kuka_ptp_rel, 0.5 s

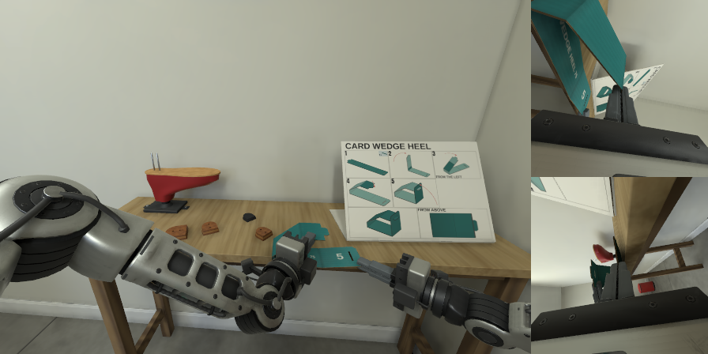R joints 77 79 -111 104 60 27 -79, 511 -285 12, 79 60 -9, -2 -13 -99, 1. L joints 101 -1 -128 95 -18 -60 -134, 531 -155 79, 78 -63 0, -1 0 100, 1. Torso joints 237. Base. Camera 133 -10 373, 94 -10 -32, -10 -99 0

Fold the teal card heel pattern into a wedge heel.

R: PTP_REL {A1 23.20, A2 2.24, A3 -12.47, A4 8.29, A5 -22.59, A6 -22.20, A7 17.25}
R: GRIP(0.0)
L: PTP_REL {A1 0.29, A2 -0.02, A3 -0.13, A4 0.15, A5 0.42, A6 0.18, A7 -0.37}
L: GRIP(0.0)
